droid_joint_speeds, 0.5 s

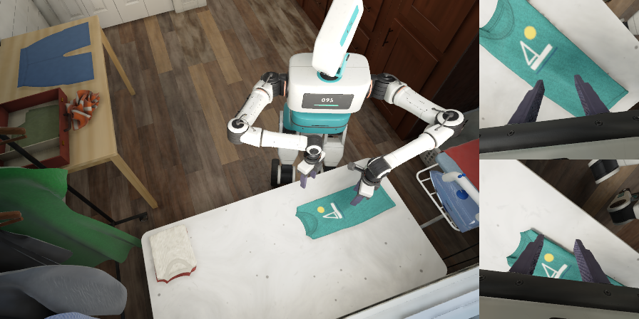R joints 97 26 -95 113 -90 84 36, 399 -54 867, 10 3 -100, -77 64 -6, 60. L joints 107 37 -111 101 -76 74 -47, 463 147 864, 0 -8 -100, -96 28 -2, 60. Torso joints 285. Base. Camera 1038 -216 2115, -50 -11 -86, -9 99 -7

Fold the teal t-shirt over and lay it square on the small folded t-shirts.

[-0.08, -0.35, -0.03, -0.18, -0.14, -0.07, 0.49, 0.53, -0.23, -0.15, 0.11, -0.61, 0.16, 0.15, -1.05, 0.53, 0.000, 0.000, 0.000, 0.000]
